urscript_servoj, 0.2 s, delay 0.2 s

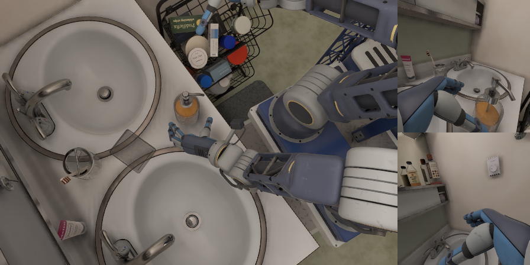R joints 75 -26 -6 145 95 46 -50, 411 -389 394, 90 9 -42, 17 -97 16, 81, tips 13 -10 103, 18 89 104, 3 90 105, -11 90 102. L joints -25 24 17 140 -26 -43 66, 483 -242 145, -25 -75 -62, -95 32 -1, 81, tips 13 10 103, 18 -89 104, 3 -89 105, -11 -90 102. Torso joints 427. Camera 579 -43 964, -12 -20 -97, -87 49 1
servoj([1.3173, -0.4614, -0.0998, 2.5291, 1.6634, 0.8029, -0.8662]) # right
rq_move(0) # right
set_thumb([0.013, -0.010, 0.103]) # right
set_index([0.018, 0.089, 0.104]) # right
set_middle([0.003, 0.090, 0.105]) # right
set_ring([-0.011, 0.090, 0.102]) # right
servoj([-0.4410, 0.4132, 0.2920, 2.4447, -0.4610, -0.7438, 1.1543]) # left
rq_move(0) # left
set_thumb([0.013, 0.010, 0.103]) # left
set_index([0.018, -0.089, 0.104]) # left
set_middle([0.003, -0.089, 0.105]) # left
set_ring([-0.011, -0.090, 0.102]) # left
set_torso([0.427])

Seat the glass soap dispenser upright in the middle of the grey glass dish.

servoj([-0.4584, 0.4194, 0.2926, 2.4359, -0.4367, -0.7304, 1.1451]) # left
